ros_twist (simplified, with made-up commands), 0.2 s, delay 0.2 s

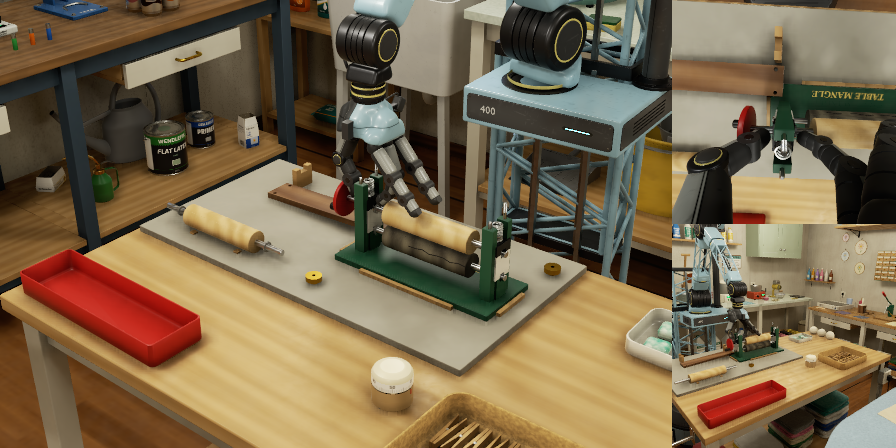R 617 -44 140, 0 0 -100, 5 100 0, 35, tips 0 -30 176, 30 122 159, 0 28 178, -30 123 158. Base. Camera 1923 915 936, -69 -55 -47, -61 79 -2

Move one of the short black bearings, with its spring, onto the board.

twist: {linear: {x: 0.000, y: 0.000, z: 0.000}, angular: {x: 0.00, y: 0.00, z: 0.00}}
gripper: {position: 0.031}
thumb: {thumb_x: 0.000, thumb_y: 0.021, thumb_z: 0.002}
index: {index_x: 0.000, index_y: -0.002, index_z: 0.006}
middle: {middle_x: 0.000, middle_y: -0.021, middle_z: 0.000}
ring: {ring_x: 0.000, ring_y: 0.000, ring_z: 0.000}
cmd_vel: {linear: {x: 0.000, y: 0.000}, angular: {z: 0.00}}
